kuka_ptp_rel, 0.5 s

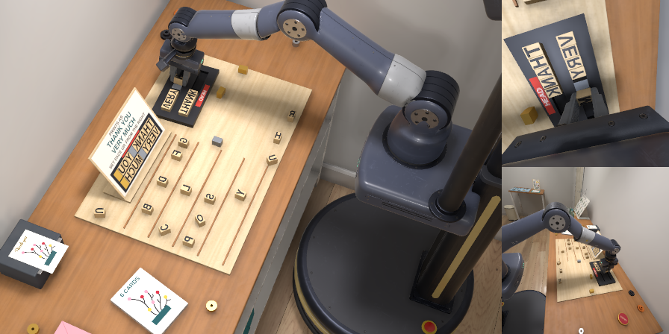R joints 1 72 41 1 60 -94, 721 -7 44, 11 1 -99, 99 5 11, 24. Torso joints 531. Base. Camera 114 1169 1617, 17 -52 -84, -93 -37 4

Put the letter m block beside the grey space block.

PTP_REL {A1 -0.11, A2 4.08, A3 -8.30, A4 -0.27, A5 9.62, A6 0.25}
GRIP(15.3)
